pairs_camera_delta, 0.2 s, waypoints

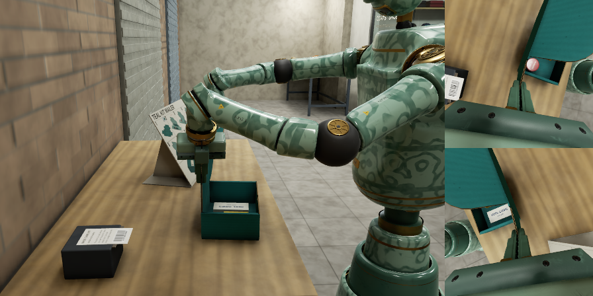R -34 -14 1259, -8 99 -9, -98 -6 20, 2. L -52 72 953, -3 80 60, 100 -2 8, 2. Base. Camera 525, 0 -96 -27

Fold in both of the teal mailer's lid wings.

R: position x=+14 y=+2 z=-5 rotation rx=+0.3 ry=+16.8 rz=+4.4 grip=-1 | L: position x=+14 y=+0 z=+5 rotation rx=-0.2 ry=-16.7 rz=-5.0 grip=-2 | base forward=+0 left=+0 turn_left=+0.0
